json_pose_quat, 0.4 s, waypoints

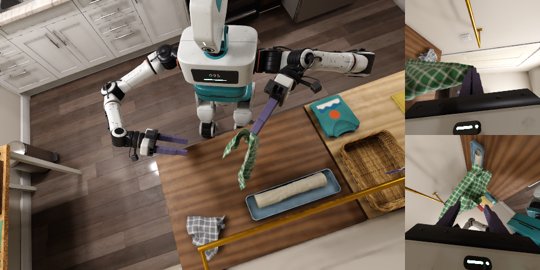R 471 -82 1147, -5 95 -31, -75 -25 -62, 72. L 446 182 1342, 87 -44 -21, 19 -9 98, 2. Base. Camera 695 147 1976, -32 -18 -93, -16 98 -14
{"right": {"position": [0.471, -0.082, 1.147], "rotation": [0.525, -0.745, 0.319, 0.261], "gripper": 0.072}, "left": {"position": [0.446, 0.182, 1.342], "rotation": [0.536, 0.662, 0.408, 0.329], "gripper": 0.002}, "base": [0.000, 0.000, 0.000]}

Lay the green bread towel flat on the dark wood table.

{"right": {"position": [0.466, -0.063, 1.157], "rotation": [0.453, -0.725, 0.376, 0.357], "gripper": 0.062}, "left": {"position": [0.444, 0.189, 1.342], "rotation": [0.577, 0.712, 0.311, 0.251], "gripper": 0.001}}
